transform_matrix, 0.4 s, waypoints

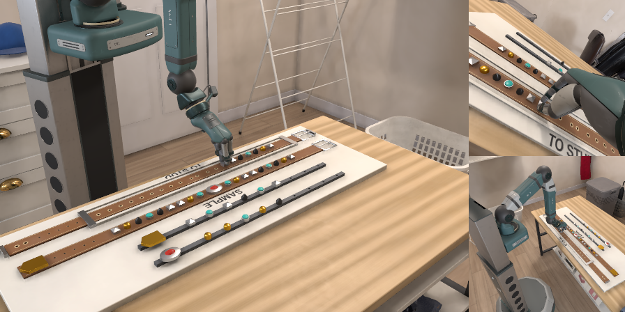R 516 -30 759, 7 16 -98, 94 -34 1, 0, tips 16 36 124, 16 55 125, 7 44 69. Base. Camera 1165 -978 1382, -48 74 -47, 84 55 0
matrix: 0.328 0.942 0.071 0.516 0.929 -0.335 0.159 -0.030 0.174 0.014 -0.985 0.759; gripper: 0.000; thumb: 0.016 0.036 0.124; index: 0.016 0.055 0.125; middle: 0.007 0.044 0.069
base: 0.000 0.000 0.000

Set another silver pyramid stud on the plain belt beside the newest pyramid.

matrix: 0.328 0.942 0.071 0.516 0.929 -0.335 0.159 -0.031 0.173 0.013 -0.985 0.760; gripper: 0.003; thumb: 0.016 0.031 0.124; index: 0.016 0.059 0.124
